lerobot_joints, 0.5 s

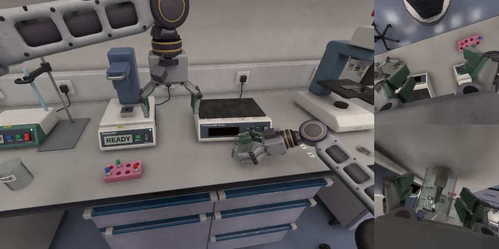R joints 6 53 0 107 103 -68 -56, 562 -286 44, 35 79 -50, -92 40 -1, 100. L joints 116 19 -90 88 114 -98 72, 507 -28 267, 0 0 -100, 0 100 0, 112. Torso joints 255. Camera 113 -15 507, 80 -11 -59, -14 -99 0
{"right_j1.pos": 6.0, "right_j2.pos": 52.7, "right_j3.pos": -0.1, "right_j4.pos": 107.1, "right_j5.pos": 102.6, "right_j6.pos": -68.2, "right_j7.pos": -55.6, "right_grip.pos": 89, "left_j1.pos": 115.9, "left_j2.pos": 18.7, "left_j3.pos": -90.4, "left_j4.pos": 88.4, "left_j5.pos": 114.4, "left_j6.pos": -98.2, "left_j7.pos": 71.5, "left_grip.pos": 100, "t1.pos": 255.0}

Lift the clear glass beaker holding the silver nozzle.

{"right_j1.pos": 6.0, "right_j2.pos": 52.6, "right_j3.pos": -0.2, "right_j4.pos": 107.0, "right_j5.pos": 102.6, "right_j6.pos": -68.1, "right_j7.pos": -55.7, "right_grip.pos": 54, "left_j1.pos": 115.9, "left_j2.pos": 18.6, "left_j3.pos": -90.5, "left_j4.pos": 88.4, "left_j5.pos": 114.3, "left_j6.pos": -98.2, "left_j7.pos": 71.5, "left_grip.pos": 100, "t1.pos": 255.1}
